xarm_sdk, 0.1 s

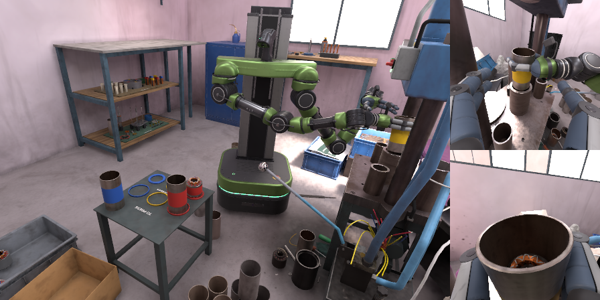R 443 629 752, 42 91 3, 90 -42 15, 31, tips 0 -26 143, 12 22 143, -12 22 143. L 266 571 763, 99 10 -7, 10 -99 1, 110, tips 0 64 145, 12 -63 147, -12 -63 147. Base. Camera 1541 -83 1119, -89 -7 -45, -10 99 4
right.set_servo_cartesian([442.5, 628.6, 751.6, 79.3, -81.3, 165.9])
right.set_gripper_position(210)
right.move_thumb(0.0, -26.2, 143.4)
right.move_index(11.5, 21.6, 142.8)
right.move_middle(-11.5, 22.3, 143.4)
left.set_servo_cartesian([266.1, 570.5, 763.4, 175.6, -85.8, 10.2])
left.set_gripper_position(741)
left.move_thumb(0.0, 64.2, 145.4)
left.move_index(11.5, -62.8, 146.9)
left.move_middle(-11.5, -62.8, 146.9)
base.move(0.0, 0.0, 0.0)

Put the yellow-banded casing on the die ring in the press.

right.set_servo_cartesian([440.6, 628.6, 749.4, 87.4, -80.8, 157.9])
right.set_gripper_position(109)
right.move_thumb(0.0, 4.1, 130.4)
right.move_index(11.5, 4.6, 138.4)
right.move_middle(-11.5, 4.7, 138.8)
left.set_servo_cartesian([265.6, 569.8, 764.3, 176.0, -85.7, 9.8])
left.set_gripper_position(744)
left.move_thumb(0.0, 64.4, 145.3)
left.move_index(11.5, -63.1, 146.9)
left.move_middle(-11.5, -63.2, 146.8)
base.move(0.0, 0.1, 0.0)
